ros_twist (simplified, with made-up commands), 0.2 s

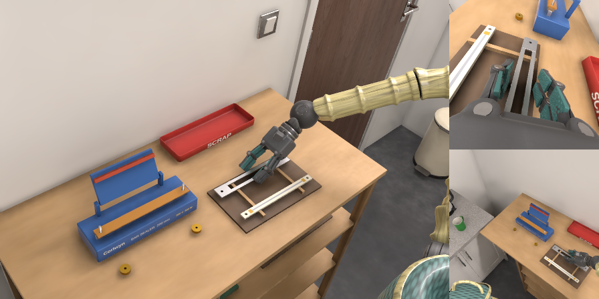R 654 -270 41, 24 75 -61, 95 -30 1, 50. Base. Camera 249 663 1054, 35 -64 -68, -83 -55 9

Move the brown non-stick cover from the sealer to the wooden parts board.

twist: {linear: {x: 0.001, y: 0.008, z: 0.076}, angular: {x: 0.00, y: 0.00, z: 0.00}}
gripper: {position: 0.050}
cmd_vel: {linear: {x: 0.000, y: 0.000}, angular: {z: 0.00}}
